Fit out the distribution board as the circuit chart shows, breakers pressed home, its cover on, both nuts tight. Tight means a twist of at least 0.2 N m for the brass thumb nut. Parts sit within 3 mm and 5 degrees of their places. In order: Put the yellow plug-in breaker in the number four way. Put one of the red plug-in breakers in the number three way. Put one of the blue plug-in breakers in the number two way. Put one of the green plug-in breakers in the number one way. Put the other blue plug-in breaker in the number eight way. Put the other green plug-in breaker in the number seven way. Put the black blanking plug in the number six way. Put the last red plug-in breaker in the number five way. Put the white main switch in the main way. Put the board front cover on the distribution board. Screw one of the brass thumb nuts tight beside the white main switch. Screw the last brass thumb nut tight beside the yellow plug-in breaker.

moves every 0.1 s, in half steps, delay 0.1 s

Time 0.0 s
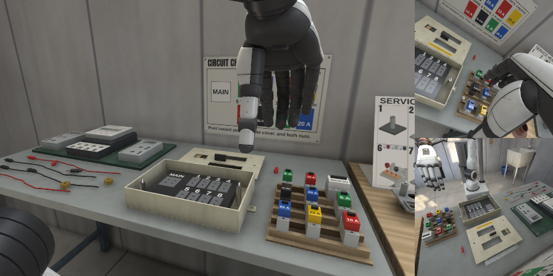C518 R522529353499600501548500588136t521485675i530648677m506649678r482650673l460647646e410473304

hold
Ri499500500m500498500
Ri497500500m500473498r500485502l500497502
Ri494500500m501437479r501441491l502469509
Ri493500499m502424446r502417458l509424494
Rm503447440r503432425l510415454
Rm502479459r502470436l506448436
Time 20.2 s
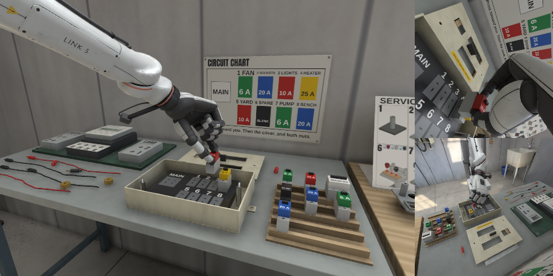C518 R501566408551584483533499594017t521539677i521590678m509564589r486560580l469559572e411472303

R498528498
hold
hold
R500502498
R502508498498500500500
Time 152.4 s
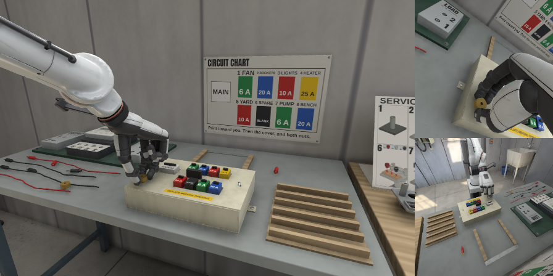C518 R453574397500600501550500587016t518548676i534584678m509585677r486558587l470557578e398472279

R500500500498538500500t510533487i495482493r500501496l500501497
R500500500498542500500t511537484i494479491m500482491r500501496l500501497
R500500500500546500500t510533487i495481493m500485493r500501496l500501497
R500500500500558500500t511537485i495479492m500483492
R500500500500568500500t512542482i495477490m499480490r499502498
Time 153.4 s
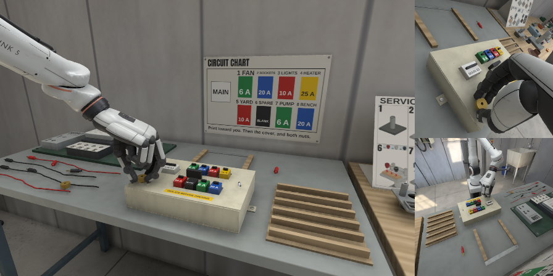C518 R453574398500600501600500510014t513548675i535582677m508585677r485561580l469559572e405471294

hold
Rt517534487i495482493m499483492
R502498496500496502500t507514497i498493498m500493498
R502496496500488502500t500499500i500501500m501500500
R502496496500460500500t500499500i500501500m500501500
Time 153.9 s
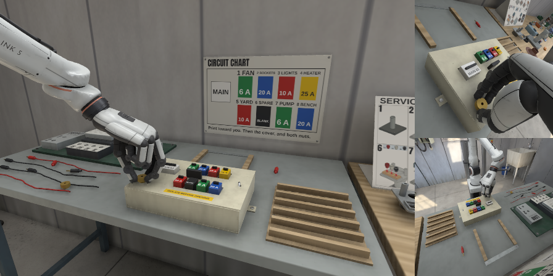C518 R453574398500600500599500511015t513547675i535582678m508586678r485561580l469559572e405471294

R501498496500430500500t500499500i500502500m500502500
R501498496500424500500t500499500i500502500m500503500
R501498496500436500500t501496500i500505500m500505500r500499501l500499501
R500498498502446500500t505491500i500510499m500508500r500500505l501497504
R500498498502450500500t507493500i499511499m500505500r500498505l500498504
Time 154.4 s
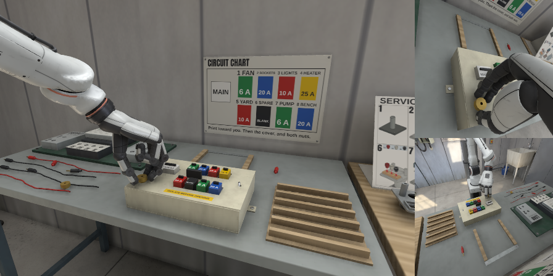C518 R453574397500600499580501560024t513544676i535587678m508590678r486560580l469559573e401471282

R502496498502456500500t506497501i499506500r500498509l501498507
R502496500502464500500t504499501i499501501r500498507
R502496500502466500500r500499507l501500503
R502496498502468500500t501501500r500500503l501500502
R504498499502468500500i500499500r500500503l501500502
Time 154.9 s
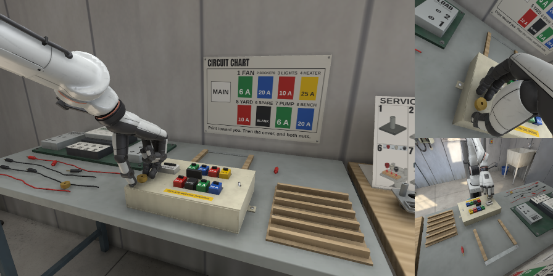C518 R453574397500600499551501586037t521537677i534596678m508595678r486557591l469556581e399471280

R504498501502468500500l500500502
R504498501502476500500l500500502
R502498500
Rl501499502
hold
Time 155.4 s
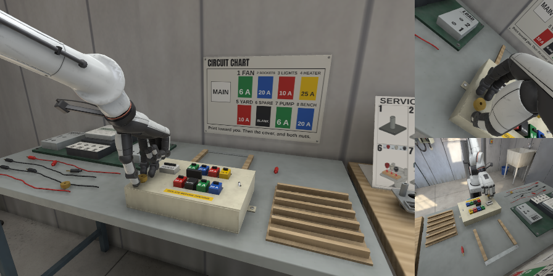C518 R453573397500600500530500596036t521538677i534595678m508595678r486557594l469556584e399471282

Rt500501500i500499500
Rt500505500i500494500m501495500
R500500498t500505500
R500500498502502500500t500505500i500494500m500495500
Rt500504500i500494500m500495500
R500498498500504500500t500504500i500494500m500495500
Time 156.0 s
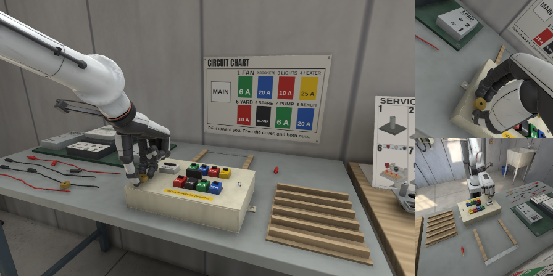C518 R453574397500600500530500595025t521543677i534589678m509590678r486557594l470555585e398471282

Rt500501500i500499500m500495500
R500500498500504500500t500502499i499497499m500499499
R500500498500506500500t502519494i498489496m499492496r500500497l500501498
R500500498500506500500t503534488i497482494m499485493r500500496l501500496
R500498500500506500500t505540484i496478492m499481491r500500496l501501496
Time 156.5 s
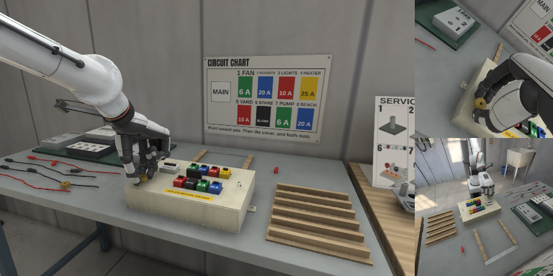C518 R453574397500600500534500594019t521546676i534586678m509586678r486557593l470555584e398471281

R500498500500514500500r500500496l501501496
R500498498500522500500t505541482i495478491m499481491r500500496l501501496
R500498498500528500500t506543481i495477491m498480491r500501496
R500498498500530500500t506536486i496481493m499483492r500501496l500501497
R500498498500532500500t507530489i497484494m499485493r500501496l500501497
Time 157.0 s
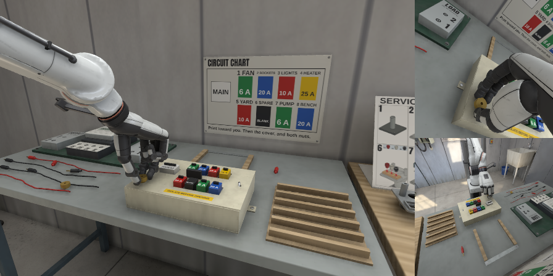C518 R453574397499600500549500587016t518548676i534584678m509586678r486557587l470557578e398472280

R502500498500538500500t510534487i496483494m500482492r500501496l500501497
R502500498500542500500t512540483i495480492m498478490r500501496l500501497
R502498498500546500500t513542481i495479491m499478489r499501497
R502498498498554500500t515542481r499502498l500501498
R502498498498564500500t517541482i494479491
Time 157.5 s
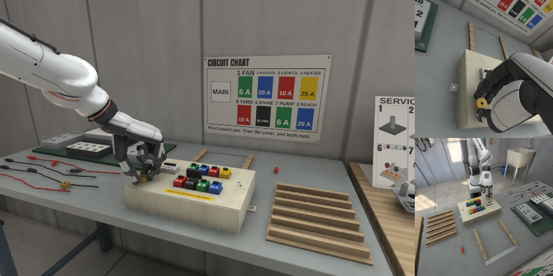C518 R453574397499600501577500564014t513549675i535582678m508586678r486559581l469559573e401471280

R502498498500570500500t520540483m498476489r500502499
R502498498500572502500
R500498500498556502500t523541482i495478491m497478489
R500498500498526500500t524542481i494477490m499481490
R498498504t524542481i495475490m499485492
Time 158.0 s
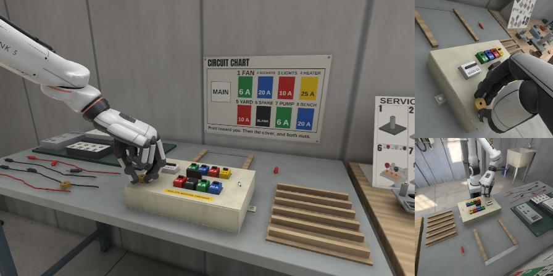C518 R453574396500600501599500511011t511550675i535584678m508580676r486561579l469559572e405471293

Ri494474489m500490495
R497496508498500502500
R499498508
Rt524541481i494472488
R499496506500496502500t513522493i497485495m500495498
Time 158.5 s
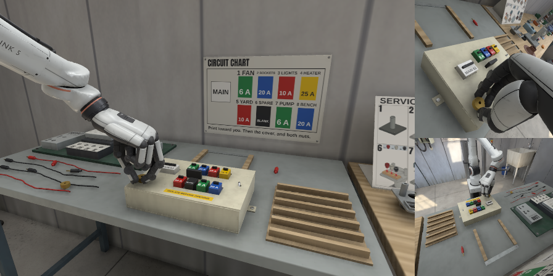C518 R453574396501600500600499507010t513550675i534586678m508577674r486561579l469559572e405471294

R499496508500490502500t500501500i501500500m500500501
R499496508500470502500t500499500i501500500m500501500
R499496506500438502500t501499500i500501500m500502500
R497496506502422500500t501499499i500502499m500503499
R497498506502430500500t501499500i500502500m500504500
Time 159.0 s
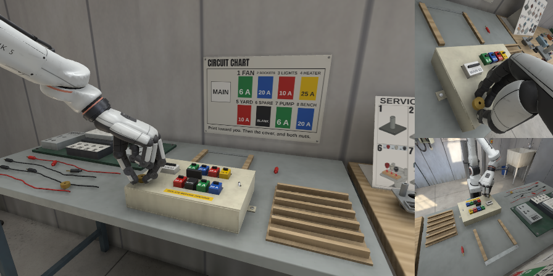C518 R454574396500600499595501532014t512548675i534588679m507578675r486561579l469559572e404471288

R498498504502440500500t504492500i500507499m501510501r500498505l501498505
R498496504502448500500t506491502i499509500m502516503l500498504
R498498500502454500500t506493501i500506499m502515502r500496506l501498508
R502498498502460500500t504497501i500501500m501506501r500498507
R502496500502464500500t503499500i500498500m500499500r500499506l501500503
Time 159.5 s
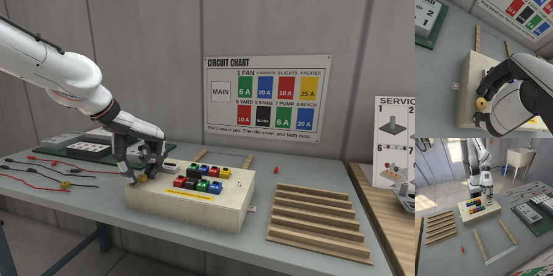C518 R453574397500600499564501577037t518539676i534597678m509596677r486558585l469557577e400471280

R502498500502468500500r500501505l500500502
R502498498502470500500r500500503l500500502
R502498498502468502500r500500503l500500502
R502498500502472502500l500500502
R502498500502484500500
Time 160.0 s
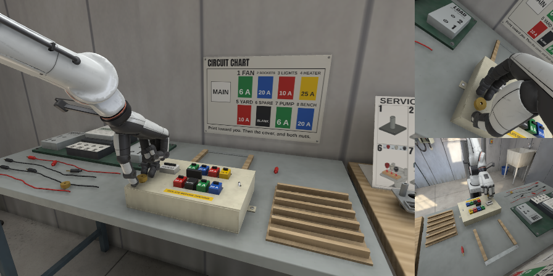C518 R453573397500600499536501593036t521538676i534595678m509595677r486557593l469556582e398471281

Rl501499501
Rl501499501
hold
Rt500502500i500497500m500497500
R500500500500502500500t500503500i500496500
Ri500496500m500496500
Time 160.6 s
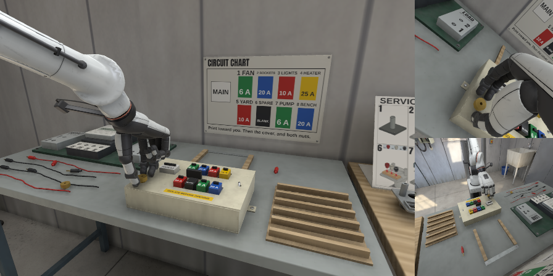C518 R453573397500600500530500595035t521538676i534594678m509594677r486557594l470555584e398471282

R500500498500502500500t500503500i500495500m500496500
R500500498500504500500i500495500m500496501
R500500500500504500500t500503501i500495500m500496501
R500498500500504500500t500503500i500495500m500496500
R500498500500504500500t500504500i500501500m500494500
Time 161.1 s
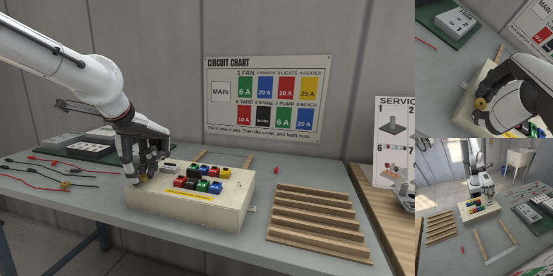C518 R453574397500600500533500595024t521543676i534587678m509588678r486557594l470555584e398471282

R500500498500506500500t500502499i500498499m500499499
R500500498500506500500t502519495i498490497m500492496r500500497l500500498
R500498498500510500500t503530490i497483495m499486493r500500496l501500496
R500498498500518500500t503530489i497484494m499485493r500500496l501501496
R500498500500524500500t504533488i497482494m499484493r500500496l501501496
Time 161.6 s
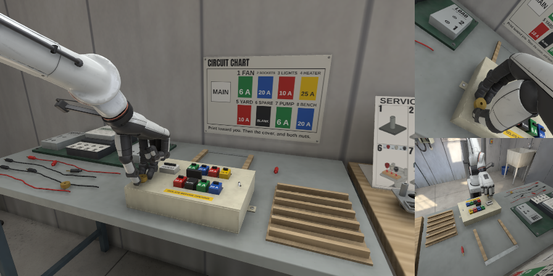C518 R453574397500600500539500592018t521546676i534585678m509585677r486557591l470556582e398471281

R500498500500530500500t505534486i497482493m499483492r500500496l501501496
R500498498500534500500t506530488i497485494m499485493r500500496
R500498498500536500500t507529490i497486495r500501496l500501497
R500498498500540500500t509530489m499484493r499501496l500501497
R500498498500546500500t511534487i496484494m499481491r499501496l500501497
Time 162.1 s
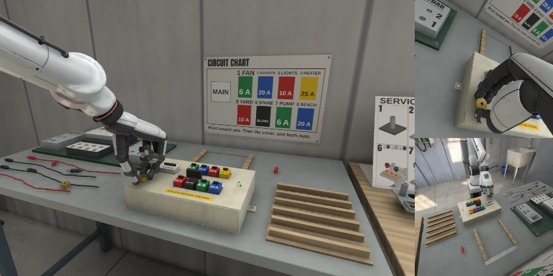C518 R453574397499600500563500578016t517547675i534583677m509586678r487557585l470557577e399472279

R500498500500552500500t513538484i495482492m499479490l500501497
R502498500498560500500t515540483i495480492m499478490r500502498l500501498
R502498500498568500500m499477489r500502498
R502498498500572500500t520539483i495480492m499478489l500501499
R500498502500564500500t521540483i495479491m499482491r499502499
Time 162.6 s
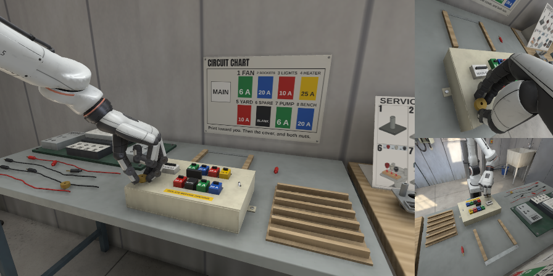C518 R453574397499600500593500536013t511549675i535583678m508583677r486559581l469559573e403471286

R500498502498534500500
Rt522540483i495477491m500485493
Rt523539483i494475490m501490495
hold
Rt515526491i496483494m500494497
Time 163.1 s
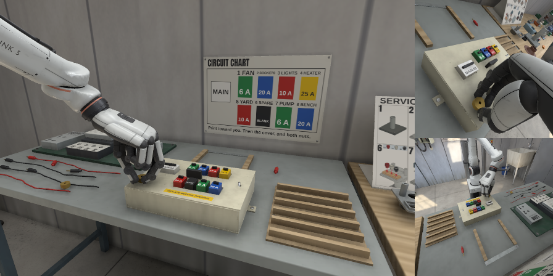C518 R453574396501600500600499508010t513550675i534585678m508577675r485561580l469560572e405471294

R499496508500494502500t503506498i500495498m499498499
R499486508500490502500t499500500i501500500m499500500
R497462508500490502500t500499500i500501500m500501500
R487440508500492500500t501499500i500501500m500501499
R456442517502486500500t500497500i500502500m500500499
R425462523500478502500t504491501i500507500m501510502r500499502l501498505
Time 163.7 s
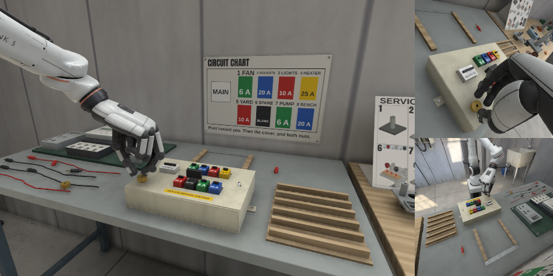C518 R452567398500600500599500514013t512549674i535587678m507579675r485561580l469560572e404471291

R406480528500472502500t506487502i499512500m501517503r500497509l500498504
R397496529500470502500t507488502m501516502r500498506l501497508
R395500529500470502500t505493501i499506500m501510501l500499505
R397500529500470502500r500500503l500501504
R397500531499468504500l501500502
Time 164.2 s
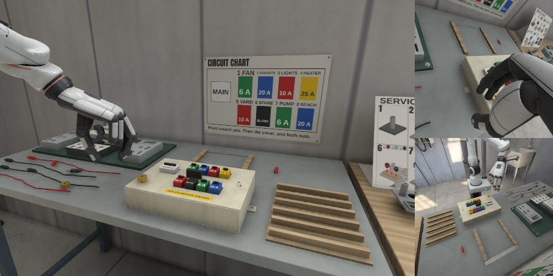C518 R427562405501600500593499537043t520534677i534599678m508598678r486558587l469556580e405471288

R395500531499468504500r500500503l501500502
R395500531499468504500r500500503
R397504529499468504500t501500500r500500503l500499502
R404516528501470504500r500500503
R414532523501474504500r500499502l501499501
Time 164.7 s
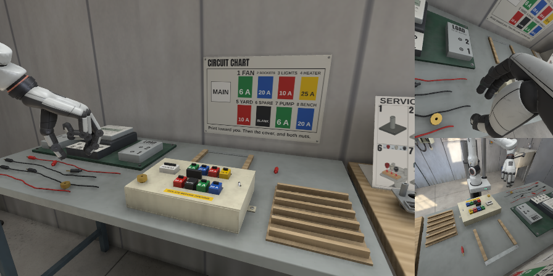C518 R399562414501600499579499562045t521534677i534600678m509599678r486558592l469557583e404471294

R441554517499482504500l501499501
R468568510499490504500l501500501
R490568503
R498554498502498502500
R500530498
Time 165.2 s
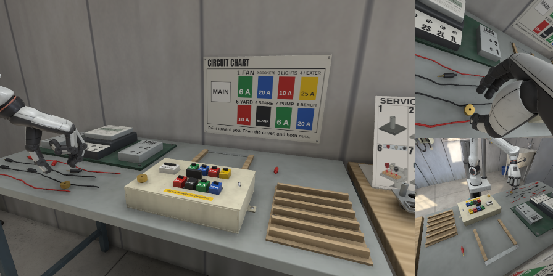C518 R385576418500600499570500572045t521533677i534600678m509599678r486557594l470556585e400471302

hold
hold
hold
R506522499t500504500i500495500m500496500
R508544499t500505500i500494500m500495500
